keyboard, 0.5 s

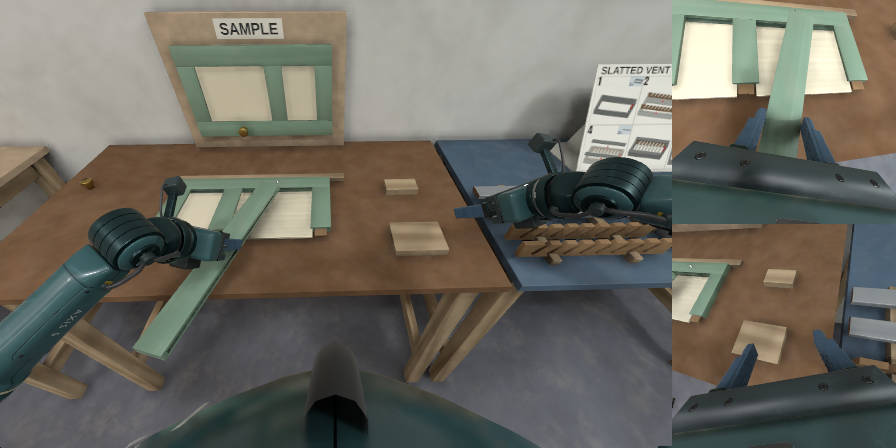R 282 358 411, -31 70 64, 90 1 43, 79. L -226 410 365, 16 75 64, 97 0 -25, 50. Base. Head 0 45. Camera 488, 0 70 71, 100 0 0

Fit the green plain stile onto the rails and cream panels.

L> a2 f1 w6 q20 x11
